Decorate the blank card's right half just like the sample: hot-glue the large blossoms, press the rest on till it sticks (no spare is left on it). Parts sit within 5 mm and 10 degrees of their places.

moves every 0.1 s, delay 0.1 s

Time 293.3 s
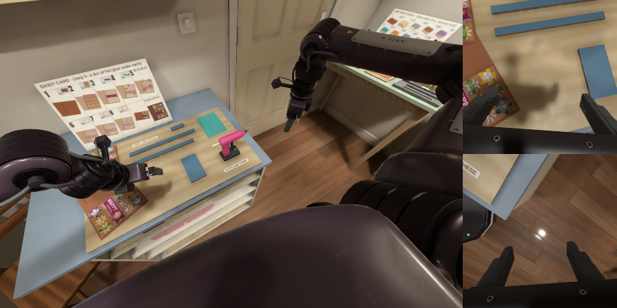C555 R556611364500600500533500594070e602532307 L423616306493590542597496525110e372554231 E477555

L465491472485490496500e498471481
L466490472484491495500e500468482
L466489472484491495500e503466485
L468490474486491496500e505468488
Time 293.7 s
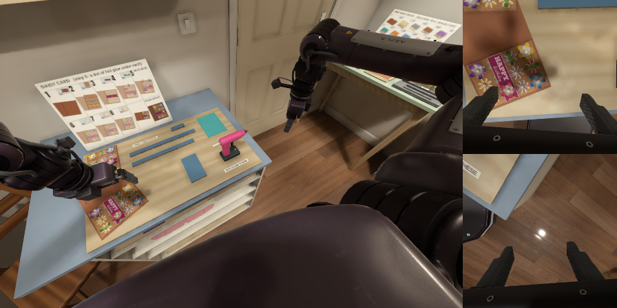C555 R556612364500600500533500594070e602532308 L408612294495598519592497540110e371541221 E477555

L474492479489493497500e505474492
L482494485492496498500e505481498
L491497492495498499500e503489502
hold
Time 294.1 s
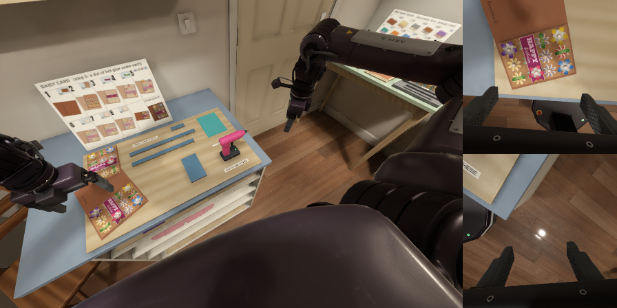C555 R556611364500600500533500594070e602532308 L396608285500600501587500550110e374529216 E477555

hold
hold
hold
hold
L501500499
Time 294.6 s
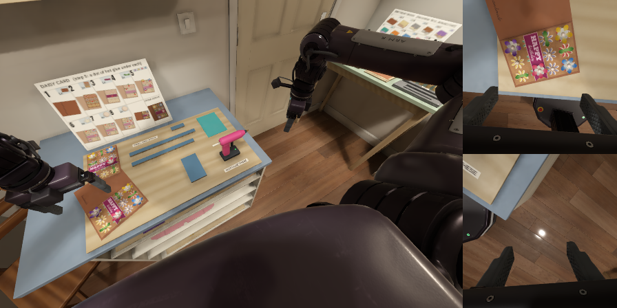C555 R556611364500600500533500594070e602532307 L396608285500600500586500550110e374529216 E477555

hold
hold
hold
hold
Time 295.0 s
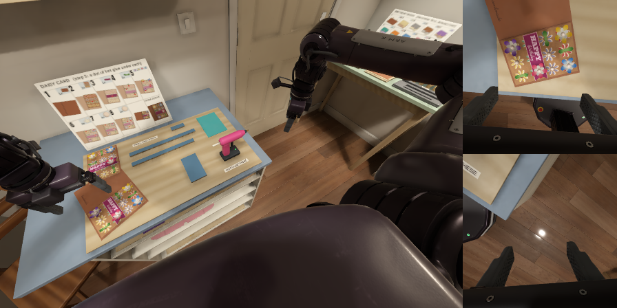C555 R556611364500600500533500594070e602532307 L396609285500600500586500550110e374529216 E477555

hold
hold
hold
hold
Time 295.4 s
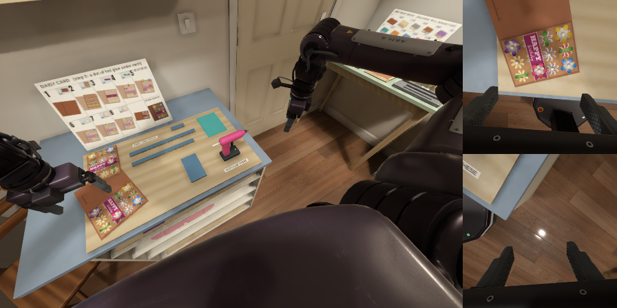C555 R556611364500600500533500594070e602532307 L396609285500600500586500550110e374529216 E477555

hold
hold
hold
hold
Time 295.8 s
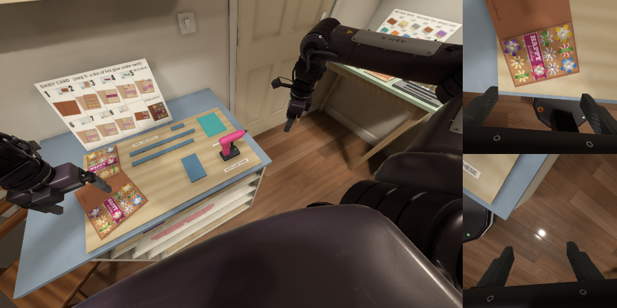C555 R556611364500600500533500594070e602532307 L396609285500600500586500550110e374529216 E477555

done
